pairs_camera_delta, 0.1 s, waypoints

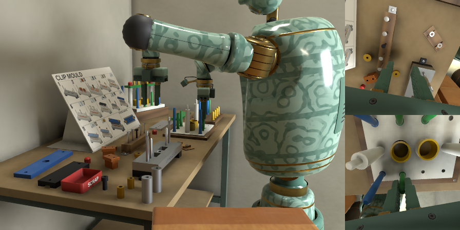R 128 3 1461, 0 98 20, 13 -20 97, 11. L -76 -47 1245, -1 98 21, 95 8 -30, 34. Base. Camera 1198, 1 -98 -20

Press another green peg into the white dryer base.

R: position x=+1 y=+18 z=+4 rotation rx=-0.2 ry=+0.2 rz=+0.3 grip=-11 | L: position x=+0 y=+0 z=+0 | base forward=+0 left=+0 turn_left=+0.0
